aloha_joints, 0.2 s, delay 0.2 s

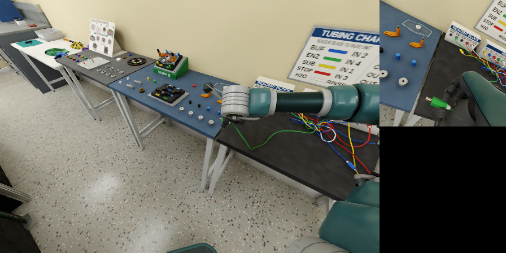R joints 116 61 -120 126 -121 88 -56, 498 -250 128, 15 11 -98, 57 -82 0, 1, tips 17 35 106, 19 57 107, 6 45 63, -10 43 55, -22 42 51. Torso joints 663. Base. Head -12 46. Camera 132 -21 535, 68 -14 -72, -20 -98 0
[2.033, 1.070, -2.091, 2.201, -2.109, 1.529, -0.972, 0.01, 0.017, 0.035, 0.106, 0.019, 0.057, 0.107, 0.006, 0.045, 0.063, -0.010, 0.043, 0.055, -0.022, 0.042, 0.051, 0.663, 0.000, 0.000, 0.000, -0.202, 0.804]

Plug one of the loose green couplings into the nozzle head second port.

[1.962, 1.115, -2.083, 2.217, -2.208, 1.201, -1.240, 0.00, 0.021, 0.055, 0.094, 0.022, 0.039, 0.095, 0.006, 0.045, 0.063, -0.011, 0.042, 0.056, -0.021, 0.041, 0.051, 0.663, 0.000, 0.000, 0.000, -0.202, 0.804]
